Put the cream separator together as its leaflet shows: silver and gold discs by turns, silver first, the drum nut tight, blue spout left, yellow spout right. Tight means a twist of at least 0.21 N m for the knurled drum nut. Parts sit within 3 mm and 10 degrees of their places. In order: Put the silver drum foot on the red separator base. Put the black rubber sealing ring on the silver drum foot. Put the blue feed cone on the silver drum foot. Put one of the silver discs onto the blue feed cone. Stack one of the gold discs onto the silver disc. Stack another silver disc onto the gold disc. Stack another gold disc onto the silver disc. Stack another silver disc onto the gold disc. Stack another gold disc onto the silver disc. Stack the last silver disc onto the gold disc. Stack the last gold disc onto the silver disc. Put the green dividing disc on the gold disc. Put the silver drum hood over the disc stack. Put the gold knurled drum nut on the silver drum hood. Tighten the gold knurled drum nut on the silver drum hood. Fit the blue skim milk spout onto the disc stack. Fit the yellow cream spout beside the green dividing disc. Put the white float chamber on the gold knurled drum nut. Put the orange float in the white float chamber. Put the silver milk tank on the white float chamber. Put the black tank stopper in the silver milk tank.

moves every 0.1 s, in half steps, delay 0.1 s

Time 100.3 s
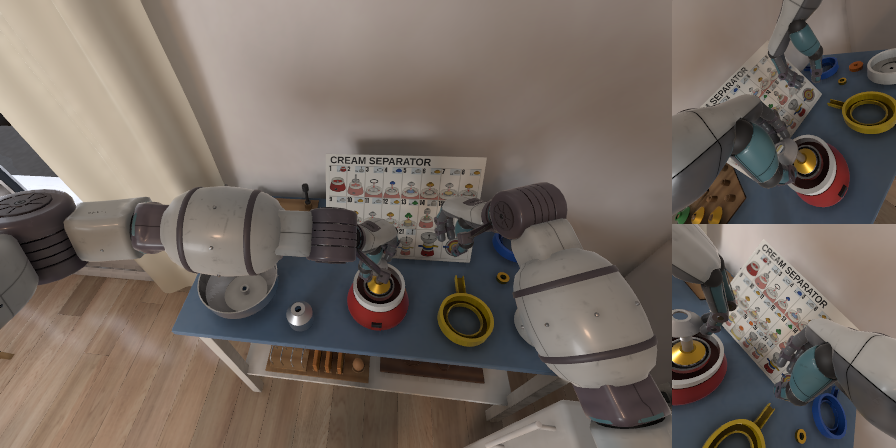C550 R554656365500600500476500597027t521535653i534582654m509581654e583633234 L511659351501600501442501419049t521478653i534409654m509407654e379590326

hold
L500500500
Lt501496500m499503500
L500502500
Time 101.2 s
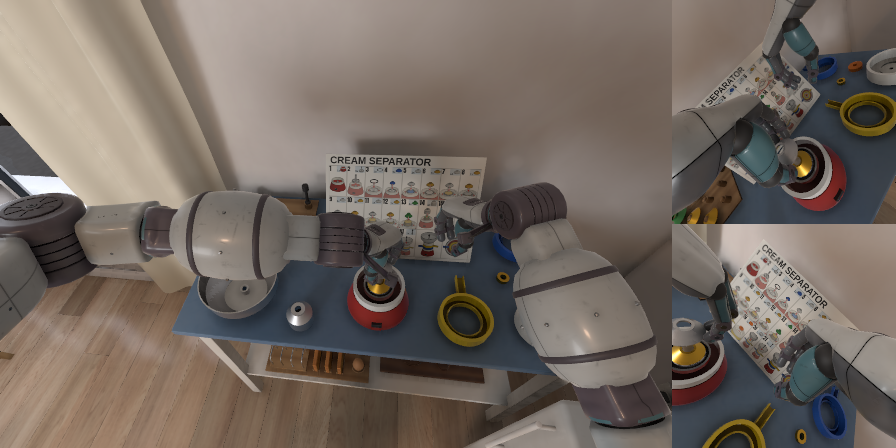C550 R553656365500600500476500597027t521535653i534582654m509581654e583633234 L512660351501600502442502419049t522478653i534409654m508408655e380591326

L501502498504500498500
L501504498506500500500
L500514500
L500524500
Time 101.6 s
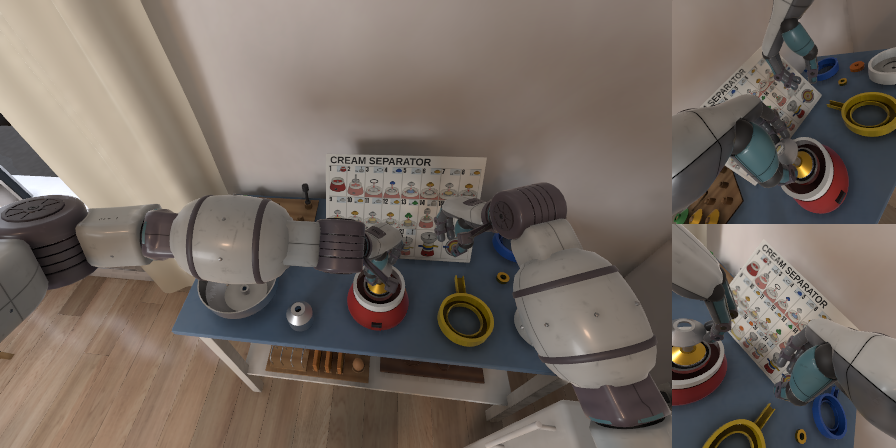C550 R553656365500600500476500597027t521535653i534582654m509581654e583633234 L512661351501600505442505419049t522478653i534409654m508408655e380592326

L500536500
L500542500e501520493
L500544500e501518493
L500542500e501520493
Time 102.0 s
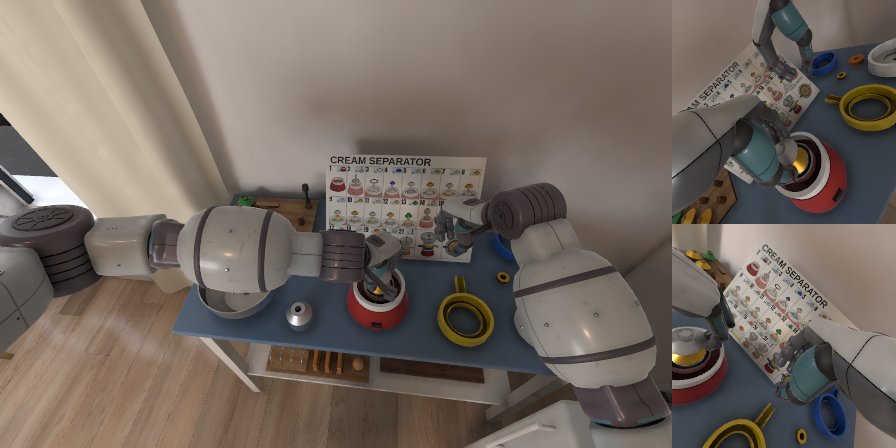C550 R553656365500600500476500597027t521535653i534582654m509581654e583633234 L512669351501600505442505419049t522478653i534409654m508408655e381596324

L500538500e501522493
L500530500e501518493
L500516500501500498500e498508496
Lt499496499e498502499
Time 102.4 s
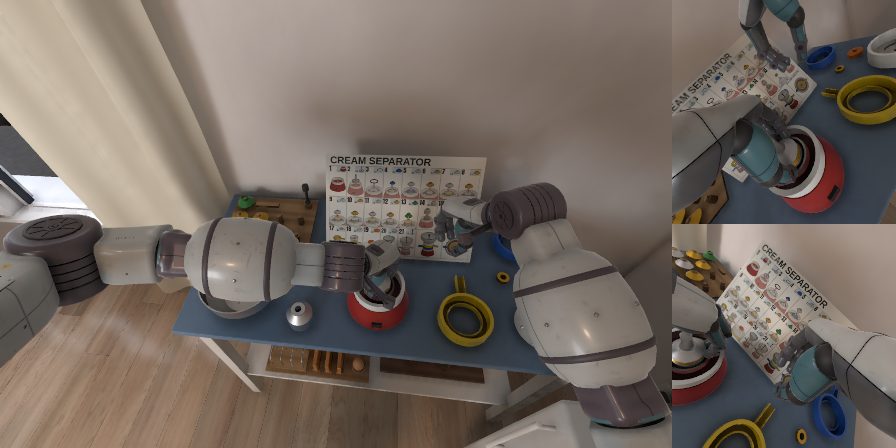C550 R553656365500600500476500597027t521535653i534582654m509581654e583633234 L512676351502600505442505419049t522478653i534409654m508408655e382600323

hold
hold
Lt500497500i500501500m500502499
Lt500499500m500501500
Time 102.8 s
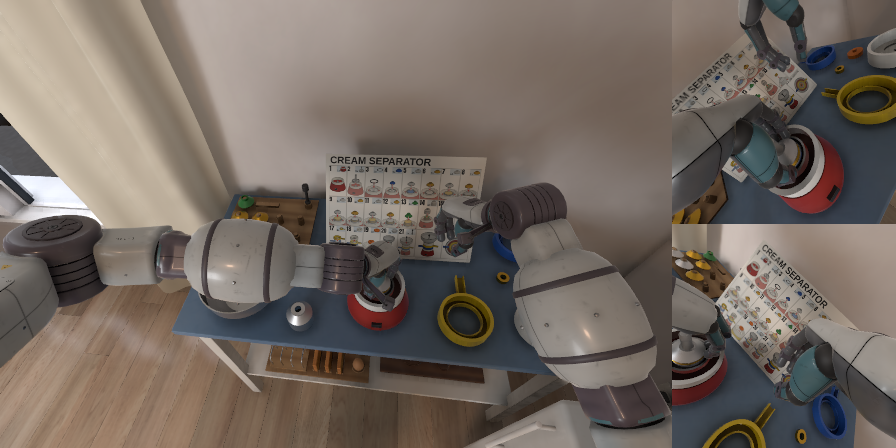C550 R553656365500600500476500597027t521535653i534582654m509581654e583633234 L512676351502600505442505419049t521478653i534409654m508408655e382600323

Lt500501500i500499500m500499500
L500500500
Lt500501500i500498500m500499500
Lt500501500m500499500
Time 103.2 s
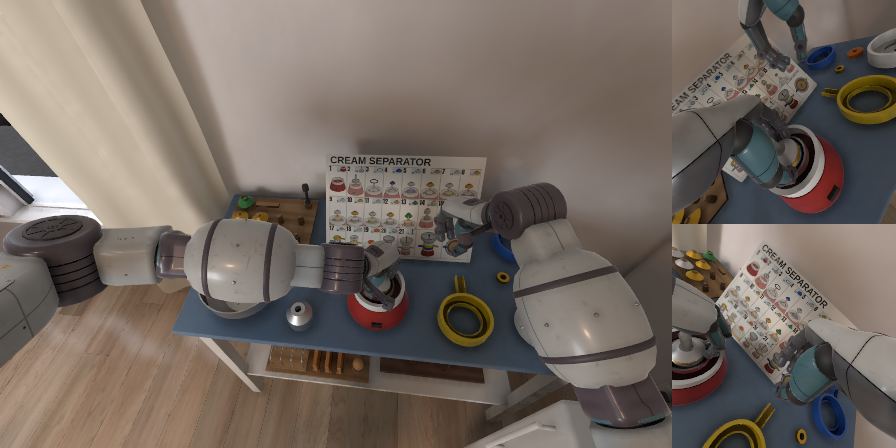C550 R553656365500600500476500597027t521535653i534582654m509581654e583633234 L512676351502600505442505419052t521479653i534408654m508406655e382600323

Lt500504500i500497500m500497500
Lt500505500i500497500m500497500
hold
Lt500503500m500499500
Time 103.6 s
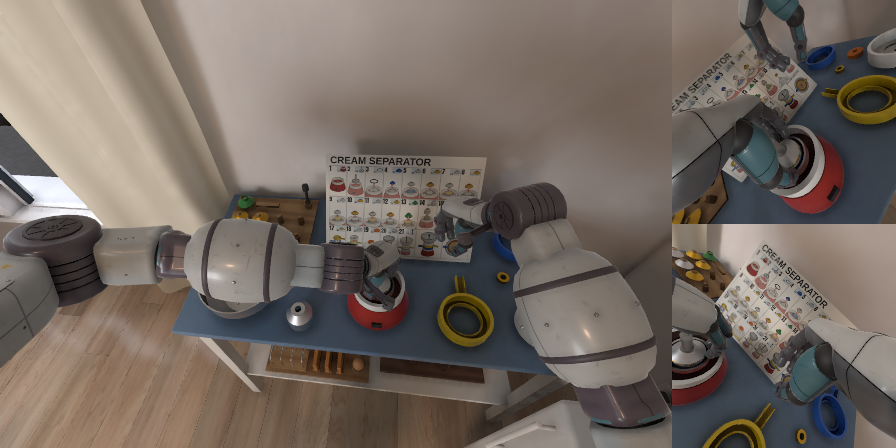C550 R553656365500600500476500597027t521535653i534582654m509581654e583633234 L512676351502600505442505419059t521484653i534405654m508403655e382600323

Lt500501500
Lt500499500
L500498500
L500484500
L497470503i500499500m500499500
L485464511500498500500t500499500i500498500
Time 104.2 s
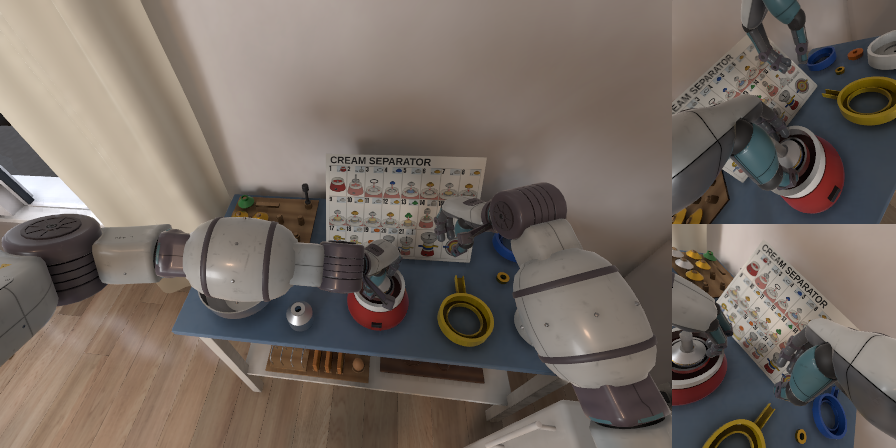C550 R553656365500600500476500597027t521535653i534582654m509581654e583633234 L512673351502600505442505419059t521483653i534404654m509403655e381598324

L469468523500494500500
L446484543497488500500e458482503
L427506556497484500500e446490498
L419516562498484499500e443498493
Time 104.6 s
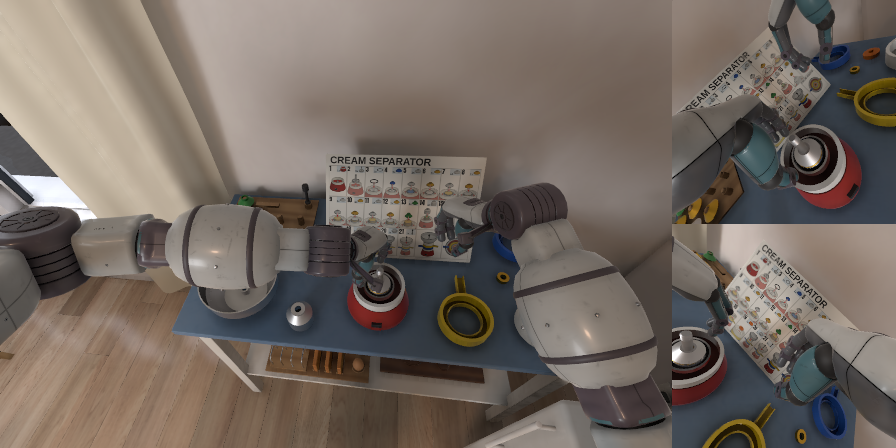C550 R553656365500600500475500597027t521535653i534582654m509581654e583633234 L501669359501600504449505414060t521483653i534403654m509402655e372595324

L419518562500484500500e444502491
L418514564500484500500e447498491
L419516562499482502500e450500491
L418514564499482502500e454498489
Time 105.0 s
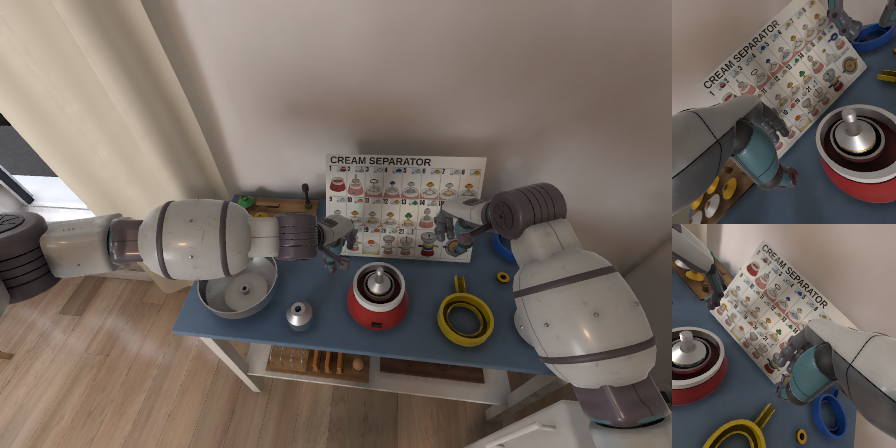C550 R553656365500600500475500597027t521535653i534582654m509581654e583633234 L483673372501600504460504409060t521483653i534403654m509402655e361595322

L419516562498484499500e455498487
L418516564500484500500e457498489
L418518561500482500500e462500488
L418518561500482500500e465500488
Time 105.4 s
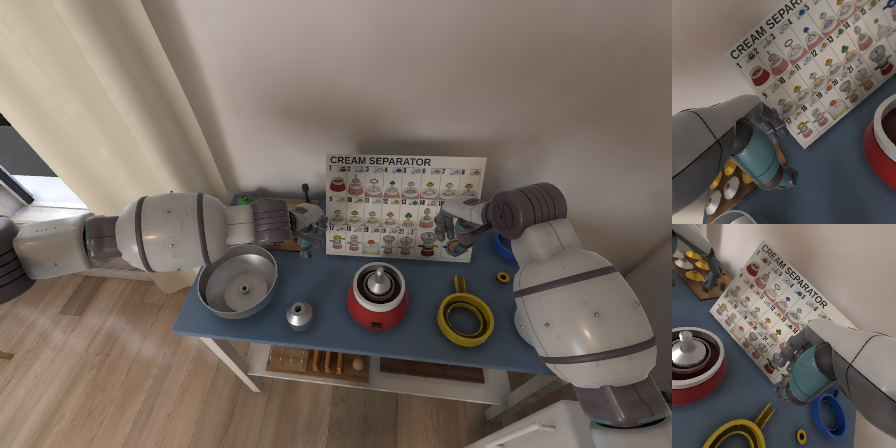C550 R553656365500600500476500597027t521535653i534582654m509581654e583633234 L465677385501600503472503404060t521483653i534403654m509402655e351595319

L418512564500484500500e467498490
L419518562497484500500e471500491
L421518561499482502500e475500492
L425514559500484500500e481498491
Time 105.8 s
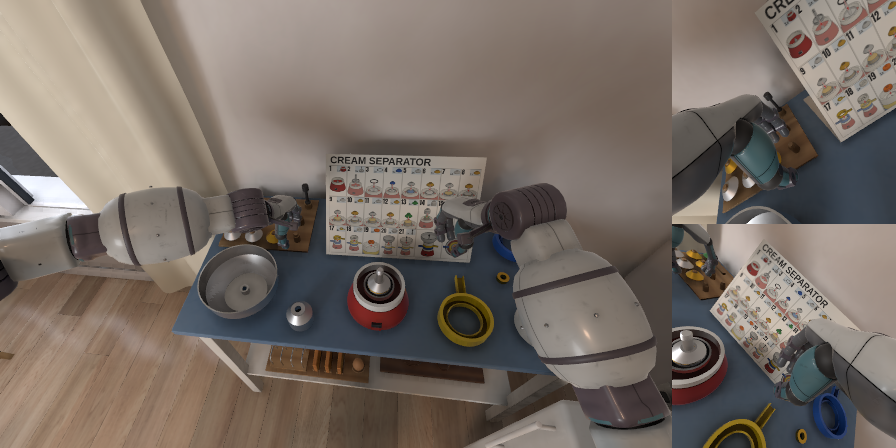C550 R553656365500600500476500597027t521535653i534582654m509581654e583633234 L448680398500600502484502401060t521483653i534403654m509402655e345595317

L431518552500486500500e485502493
L453524536500490500500
L476526519500494500500
L493516508
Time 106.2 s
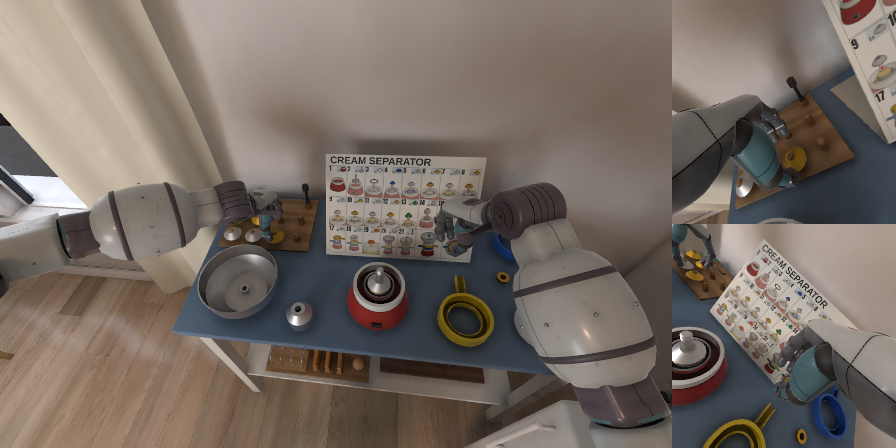C550 R553656365500600500476500597027t521535653i534582654m509581654e583633234 L437685406500600501492501400060t521483653i534403654m509402655e344596315

hold
hold
L498502499
hold
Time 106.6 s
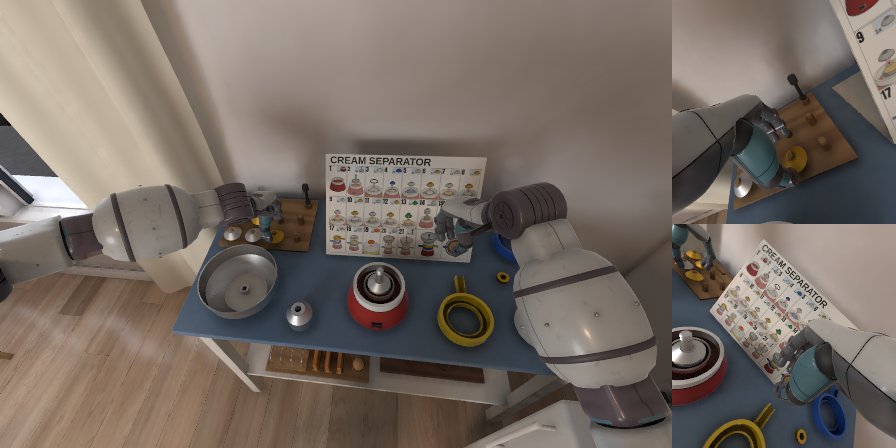C550 R553656365500600500476500597027t521535653i534582654m509581654e583633234 L437685406500600501492501400060t521483653i534403654m509402655e344596315

hold
hold
L500510500
L500524500
L498536499
